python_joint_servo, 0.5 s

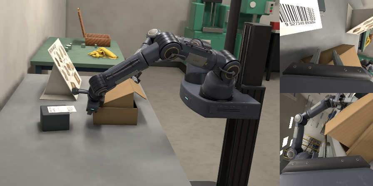R joints 49 72 43 100 25 53 -77, 430 -51 931, -6 100 -2, 55 1 -83, 2. L joints 17 68 7 55 24 58 -31, 654 158 858, 14 -70 -70, -11 -71 70, 40. Torso joints 546. Base. Camera 661 1673 1392, -14 -95 -28, -99 13 8
right.servo_j([0.862, 1.253, 0.745, 1.745, 0.436, 0.929, -1.346])
right.gripper.move(0.002)
left.servo_j([0.289, 1.185, 0.118, 0.952, 0.417, 1.012, -0.547])
left.gripper.move(0.040)
torso.move(0.546)
base.move(0.000, 0.000, 0.000)

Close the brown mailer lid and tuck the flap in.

right.servo_j([0.860, 1.255, 0.743, 1.740, 0.436, 0.931, -1.344])
right.gripper.move(0.024)
left.servo_j([0.289, 1.185, 0.118, 0.952, 0.418, 1.011, -0.548])
